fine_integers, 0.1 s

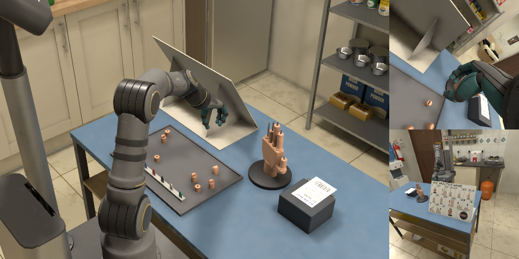R 517 205 182, 1 -1 -100, 99 -15 1, 28, tips 13 19 104, 20 60 105, 5 59 105. Base. Camera -356 -737 1111, 52 61 -59, 76 -65 0
51737,20522,18184,23660,20412,21,2781,1253,1928,10414,2048,5995,10533,535,5944,10537,0,0,0

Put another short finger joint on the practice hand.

47353,25257,14242,21879,22415,5,2788,1253,1870,10413,2045,6000,10531,534,5934,10538,12,-3,0
